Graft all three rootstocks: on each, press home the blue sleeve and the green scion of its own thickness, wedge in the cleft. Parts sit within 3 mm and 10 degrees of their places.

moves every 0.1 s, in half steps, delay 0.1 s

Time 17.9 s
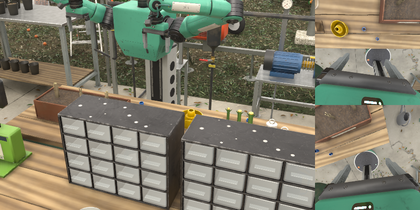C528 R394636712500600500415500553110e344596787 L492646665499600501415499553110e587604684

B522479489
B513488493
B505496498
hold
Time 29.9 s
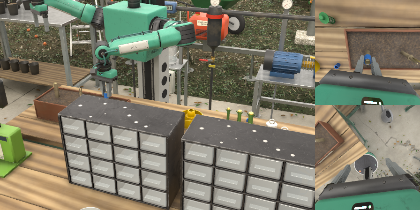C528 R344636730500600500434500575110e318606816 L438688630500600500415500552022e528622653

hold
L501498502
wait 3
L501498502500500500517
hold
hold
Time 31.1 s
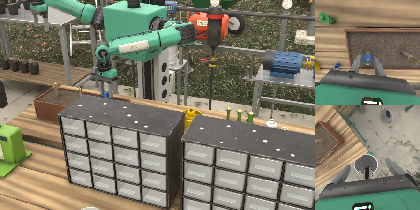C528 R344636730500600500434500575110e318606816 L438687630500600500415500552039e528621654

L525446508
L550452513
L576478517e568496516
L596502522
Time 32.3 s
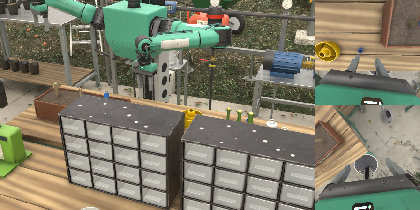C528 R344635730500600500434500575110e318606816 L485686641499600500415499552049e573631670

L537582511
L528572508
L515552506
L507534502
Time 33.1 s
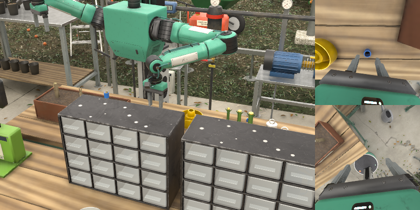C528 R344636730500600500434500575110e318606816 L494709643500600500415500552049e581640675

hold
L500510500
L500524500
L500538500
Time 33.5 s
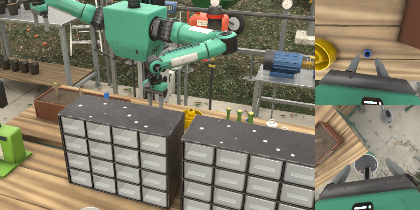C528 R344636730500600500434500575110e318606816 L494711643500600500415500552049e580640675

L500546500e485500489
L498540501
L500526503
L500512503
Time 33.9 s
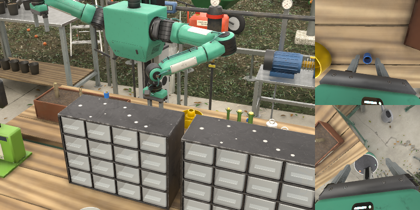C528 R344636730500600500434500575110e318606816 L494720642500600500415500552049e579641673

hold
hold
L501498502500500500460
L501498502500500500460
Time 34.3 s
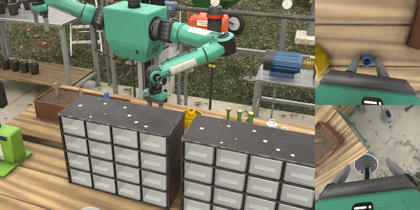C528 R344636730500600500434500575110e318606816 L494722643500600500415500552049e578641673

L501498502500500500460
L500498503500500500474
hold
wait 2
L501480502
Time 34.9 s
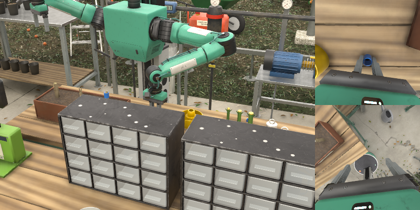C528 R344636730500600500434500575110e318606816 L494722643500600500415500552025e578641673

L497460503
L483440504
L467426507
L445420509
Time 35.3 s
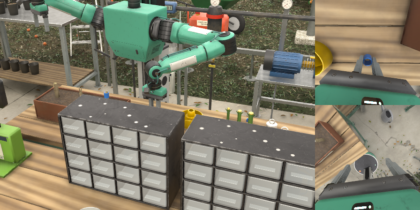C528 R344635730500600500434500575110e318606816 L492714643500600500415500552025e578640673

L431424510e441456463
L425426510
L424428511
L422434512
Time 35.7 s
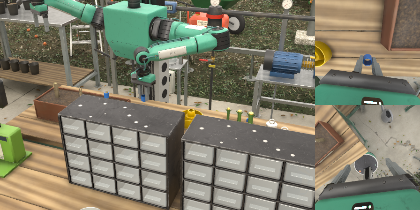C528 R344636730500600500434500575110e318606816 L478697644500600500415500552025e568632667

L418440513
L411448511e413454470
L406456512
L405462514
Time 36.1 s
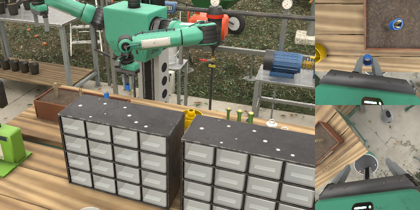C528 R344635730500600500434500575110e318606816 L460684646500600501415500552025e551622660

L403470515
L402472513498500501500e398474486
L399474513e396472493
L401474512e397478497
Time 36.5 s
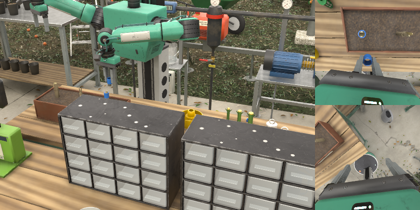C528 R344636730500600500434500575110e318606816 L438677649500600500415500552025e530616656

L402476513e399486500
L402476513e399488506
L403474515
L405474514
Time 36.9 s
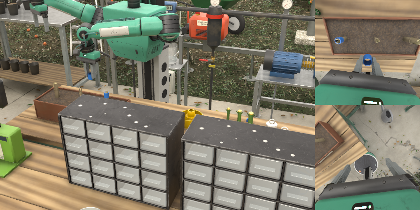C528 R344636730500600500434500575110e318606816 L415672651500600500415500552025e508611656

L404474512
L404474512e396494528
L404476512
L409476513
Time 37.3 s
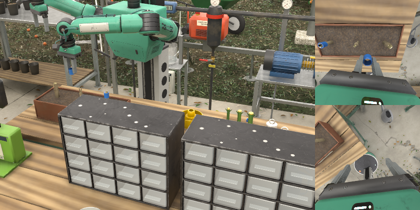C528 R344636730500600500434500575110e318606816 L393667653500600501415500552025e486610661

L419482512
L441494507
L467508504
L488512502
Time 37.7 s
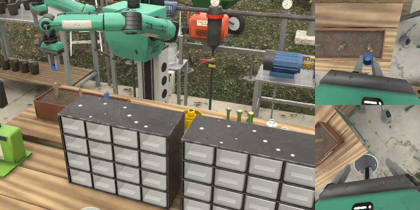C528 R344636731500600500434500575110e318606816 L375664656500600500415500552025e468611668

L500508500
hold
hold
hold
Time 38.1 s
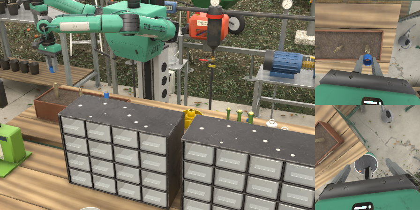C528 R344636730500600500434500575110e318606816 L373666656500600500415500552025e466613668

hold
hold
L506500501
hold
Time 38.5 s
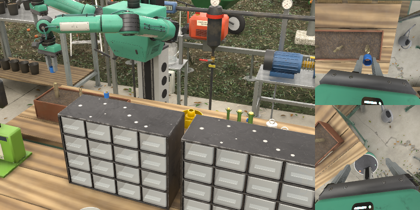C528 R344636731500600500434500575110e318606816 L373666656500600500415500552025e466613668

L506498501
hold
hold
L503498500
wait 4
L504512502e496504501
